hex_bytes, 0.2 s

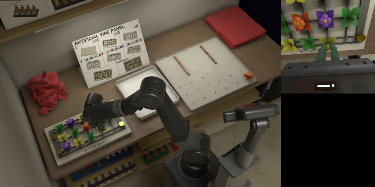R -279 1429 893, 0 100 1, 89 0 45, 12. Base. Camera 1520, -4 79 61, 100 5 0

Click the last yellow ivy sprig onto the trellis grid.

7E07F287D800800800FDE800800800
